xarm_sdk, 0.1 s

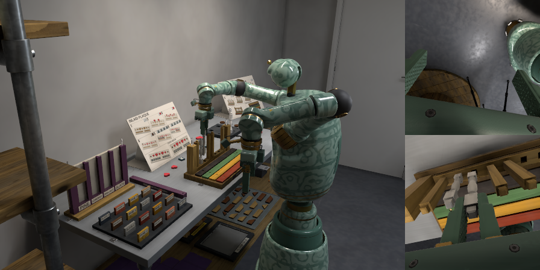R 508 -20 212, 3 -1 -100, -28 -96 0, 15. L 176 564 275, 0 1 -100, 0 -100 -1, 110. Base. Camera 13 1641 839, 27 -90 -35, -96 -29 0
right.set_servo_cartesian([508.4, -20.1, 212.1, -179.9, -1.5, -16.5])
right.set_gripper_position(114)
left.set_servo_cartesian([175.5, 563.7, 274.6, -179.6, 0.0, 0.1])
left.set_gripper_position(850)
base.move(0.0, 0.0, 0.0)

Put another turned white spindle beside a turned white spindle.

right.set_servo_cartesian([504.0, -20.9, 200.6, -180.2, -0.9, -15.0])
right.set_gripper_position(61)
left.set_servo_cartesian([175.3, 563.7, 274.7, -179.6, 0.0, 0.1])
base.move(0.0, 0.1, 0.0)
